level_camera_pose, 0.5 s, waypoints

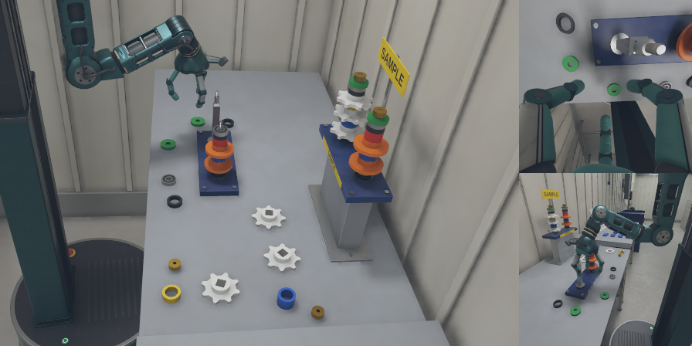R -132 832 1401, 0 100 -1, -43 -1 -90, 73, tips 0 -45 152, 39 22 152, -39 22 152. Base. Camera 995, 5 62 78, 100 -9 0
R467708600500600499457499410073t500500500i500500500m500500500 B500500500

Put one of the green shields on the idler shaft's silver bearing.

R470733628500600500485500401073
